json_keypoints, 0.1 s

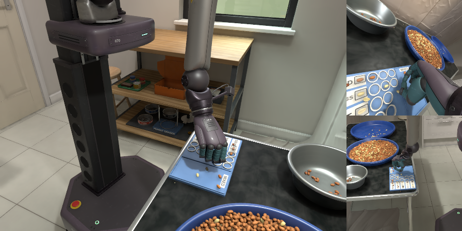R 508 -28 31, 1 -1 -100, 84 -54 1, 0, tips 18 39 106, 19 51 107, 6 44 69, -10 41 61, -21 40 55. Base. Camera 713 -513 486, -50 70 -51, 81 59 1
{"arm": {"points": [507.5, -27.5, 151.3, 499.8, -23.0, 31.2, 516.6, -33.8, 31.4], "thumb": [17.9, 38.9, 105.9], "index": [19.3, 51.1, 107.2], "middle": [6.5, 43.7, 68.8], "ring": [-9.7, 41.1, 61.2], "little": [-21.1, 40.4, 55.1]}, "base": [0.0, 0.0, 0.000]}

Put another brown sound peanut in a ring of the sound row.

{"arm": {"points": [512.2, -33.6, 153.7, 503.9, -30.3, 33.6, 521.9, -38.8, 33.8], "thumb": [17.3, 39.2, 105.5], "index": [19.3, 51.1, 106.2], "middle": [6.4, 43.8, 69.4], "ring": [-9.8, 40.7, 61.9], "little": [-21.1, 40.4, 56.1]}}
